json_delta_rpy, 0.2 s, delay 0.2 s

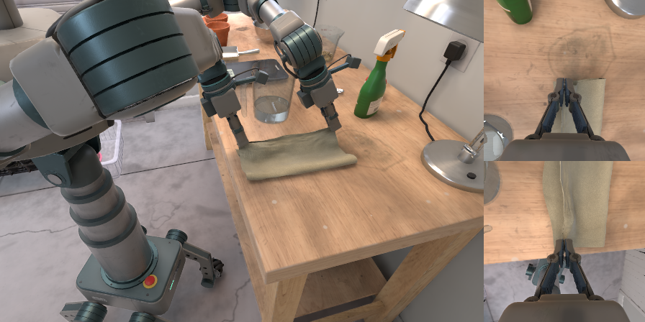R 397 99 931, 35 -1 -94, 41 -90 16, 2. L 613 193 933, 47 9 -88, 40 -91 13, 1. Base. Camera 497 -423 1344, -14 73 -67, 98 18 -1

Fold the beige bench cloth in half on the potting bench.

{"right": {"grip": 0.00}, "left": {"position": {"x": -0.2, "y": -0.5, "z": 0.3}, "grip": 0.00}}
